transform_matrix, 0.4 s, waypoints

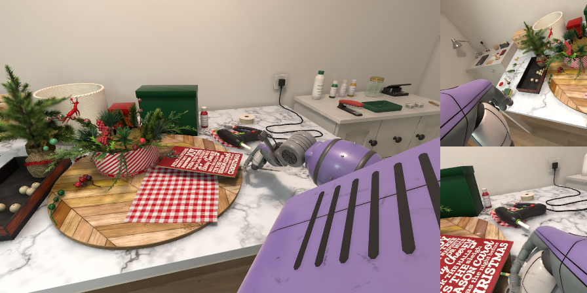R 428 -642 784, 61 20 -77, 31 -95 -1, 0, tips 18 38 107, 19 51 108, 7 45 63, -10 43 55. L 414 -69 1141, 0 0 -100, -100 0 0, 96, tips 15 12 123, 21 -106 124, 4 -106 125, -13 -107 122. Camera 173 -78 1185, 46 -75 -47, -85 -52 0
right matrix: 0.731 0.307 0.610 0.428 0.231 -0.952 0.202 -0.642 0.642 -0.007 -0.767 0.784; gripper: 0.000; thumb: 0.018 0.038 0.107; index: 0.019 0.051 0.108; middle: 0.007 0.045 0.063; ring: -0.010 0.043 0.055
left matrix: 0.000 -1.000 -0.001 0.414 -1.000 0.000 0.000 -0.069 0.000 0.001 -1.000 1.141; gripper: 0.096; thumb: 0.015 0.012 0.123; index: 0.021 -0.106 0.124; middle: 0.004 -0.106 0.125; ring: -0.013 -0.107 0.122

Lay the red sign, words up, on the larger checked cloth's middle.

right matrix: 0.645 0.547 0.534 0.429 0.410 -0.837 0.362 -0.572 0.644 -0.014 -0.764 0.785; thumb: 0.021 0.059 0.090; index: 0.024 0.031 0.090
left matrix: 0.000 -1.000 0.000 0.414 -1.000 0.000 0.000 -0.069 0.000 0.000 -1.000 1.141
